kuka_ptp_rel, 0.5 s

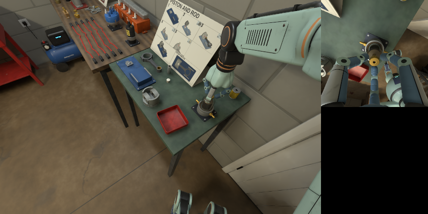R joints -19 16 93 -4 61 154, 459 157 118, 0 0 -100, -69 -72 0, 31, tips 0 -24 146, 21 12 146, -20 11 146. Torso joints 194. Base. Camera 44 233 580, 52 18 -83, 33 -94 0

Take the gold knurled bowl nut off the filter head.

GRIP(5.9)
SET_thumb({thumb_x 0.0, thumb_y 14.4, thumb_z -4.9})
SET_index({index_x -16.0, index_y -8.8, index_z -7.3})
SET_middle({middle_x 14.7, middle_y -8.1, middle_z -6.8})
